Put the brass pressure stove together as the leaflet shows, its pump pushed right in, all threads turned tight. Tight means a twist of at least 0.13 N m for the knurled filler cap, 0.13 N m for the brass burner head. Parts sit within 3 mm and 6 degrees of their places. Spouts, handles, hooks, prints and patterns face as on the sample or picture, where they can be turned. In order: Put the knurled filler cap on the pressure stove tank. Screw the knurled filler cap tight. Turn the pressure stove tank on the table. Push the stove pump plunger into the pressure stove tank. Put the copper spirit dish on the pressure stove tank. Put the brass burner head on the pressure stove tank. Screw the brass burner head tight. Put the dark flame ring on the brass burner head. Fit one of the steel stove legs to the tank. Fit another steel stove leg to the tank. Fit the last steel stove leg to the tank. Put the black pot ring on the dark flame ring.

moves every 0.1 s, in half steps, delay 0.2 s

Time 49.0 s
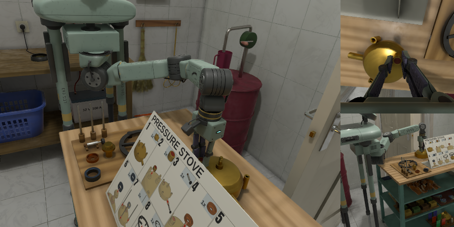C529 R531614391500600500463500593022e514572478

R499500502500610500500
R499500502500608500500
R500500500500608500500
R499500502500606500500
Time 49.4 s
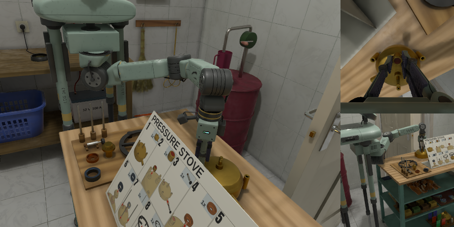C529 R531614391500600500540500592022e514573478

R499500502500594500500
R499500502500576500500
R500500500500544500500
hold
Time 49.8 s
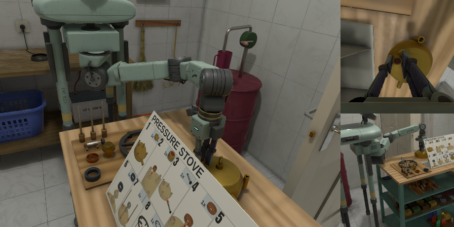C529 R531614391500600499588500547022e514575478

R500500500500502500500
hold
R500500500500500500510
hold
hold
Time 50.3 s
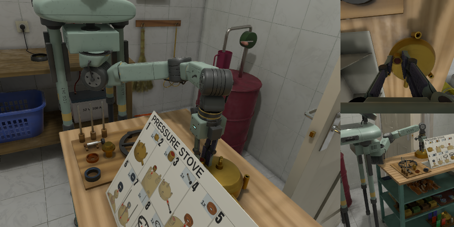C529 R531614391500600500592500540022e514575477

hold
R500500500500494500500
R500500500500466500500
R500500500500432500500
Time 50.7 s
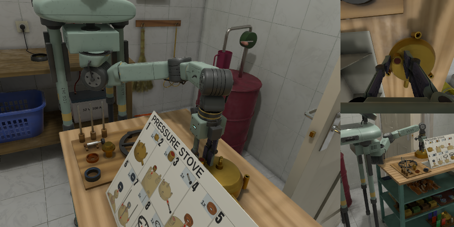C529 R531614391500600500591500541032e514575477

R500500500500408500500
R499500502500396500500
R499500502500392500500
R500500500500392500500
